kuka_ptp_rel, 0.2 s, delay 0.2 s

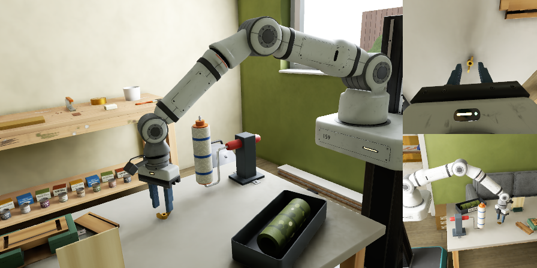R joints 8 66 63 0 51 -37, 746 -91 42, 0 0 -100, 50 -87 0, 39. Torso joints 570. Base. Camera 951 632 467, -41 -86 -29, -89 45 -8

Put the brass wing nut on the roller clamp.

PTP_REL {A1 0.01, A2 0.60, A3 -0.04, A4 0.00, A5 -0.55, A6 -0.01}
